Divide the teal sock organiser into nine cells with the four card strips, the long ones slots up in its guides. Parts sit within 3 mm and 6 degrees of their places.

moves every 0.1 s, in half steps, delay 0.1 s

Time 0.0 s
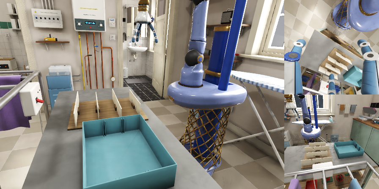C520 R501509504500600500538500407142t500418647i571541647m429541647e582448514

hold
B502504499
B508514497
B515527494
B521539491
B525547489
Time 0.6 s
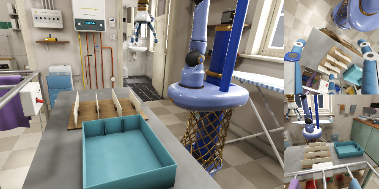C520 R500509497500600500537500407142t500418647i571541647m429541647e581448507

B528551488
B528550488
B525545489
B520536491
B513525494
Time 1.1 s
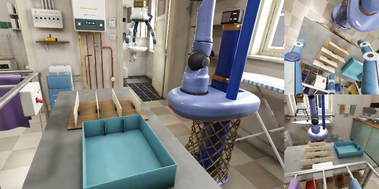C520 R496509472500600500533500405142t500418647i571541647m429541647e578448480

B506512498
hold
hold
hold
hold
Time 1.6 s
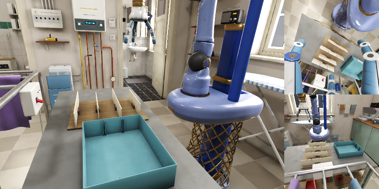C520 R495509468500600500532500405142t500418647i571541647m429541647e577448473

hold
hold
hold
R491504493t500503500i498499500m502499500
R477510485500504500500t500508500i493496500m507496500
R459518471500512500500t500512500i490494500m510494500
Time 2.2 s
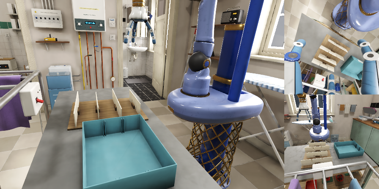C520 R495509468500600500532500405142t500418647i571541647m429541647e576448472

R446524460500522500500t500510500i491495500m509495500
R442526457500532500500t500508500i491495500m509495500
R442528457498536501500t500506500i491495500m509495500
R443526459498538501500t500505500i491495500m509495500
R443526459500538500500t500506500i491495500m509495500
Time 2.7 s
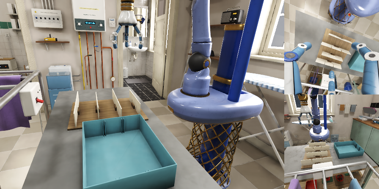C520 R482515458500600500511500401113t500434647i555532647m445532647e562450466

R443526459501540502500t500507500i491495500m509495500
R444526461499538503500t500508500i491494500m509494500
R444526461498538501500t500508500i490494500m510494500
R443526459498538501500t500508500i490494500m510494500
R442526457498538501500t500508500i490494500m510494500
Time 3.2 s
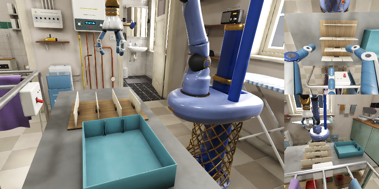C520 R467522448501600501475501403085t500445647i542524647m458524647e547455458

R444526461499538503500t500508500i489494500m511494500
R444528461499538503500t500510500i489494500m511494500
R444530461500540500500t500512499i495497499m505497499
R447530462500540500500t500513499i496498499m504498499
R448534463498538501500t500502499i496498499m504498499
